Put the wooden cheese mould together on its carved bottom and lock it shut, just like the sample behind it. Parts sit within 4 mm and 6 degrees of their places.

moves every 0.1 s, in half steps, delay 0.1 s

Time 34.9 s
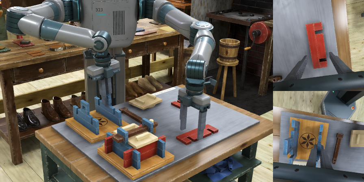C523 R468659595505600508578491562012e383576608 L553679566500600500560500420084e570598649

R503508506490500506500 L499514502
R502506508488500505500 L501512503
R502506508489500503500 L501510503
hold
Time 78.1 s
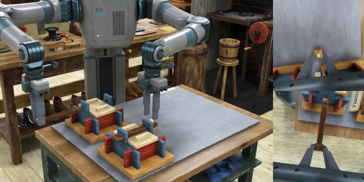C523 R409658548500600500562500422035e359574616 L513666577500600500563500422040e565591646

R521494519
R523496520
R523496520
R525498521
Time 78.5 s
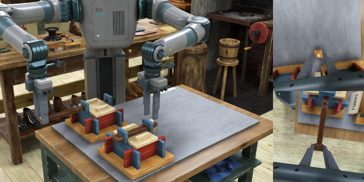C523 R412658551500600500562500422035e359574616 L514666578500600500563500422040e565591646

R526498522
hold
R514496513
hold
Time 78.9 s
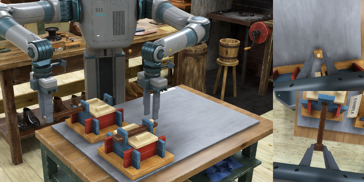C523 R416658553500600500562500422035e360573616 L514666577500600500563500422040e565591646

hold
hold
R515496514
R529496526
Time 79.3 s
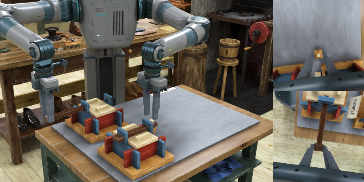C523 R416658554500600500562500422035e360573616 L513666577500600500563500422040e565591646

R549496543
R566496554
R573496561
R573496561e529490489
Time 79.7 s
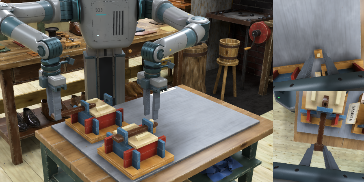C523 R423658560500600500562500422035e361572616 L513666578500600500563500422040e565591646

R564496553
R554496546
R546498541
R543498537
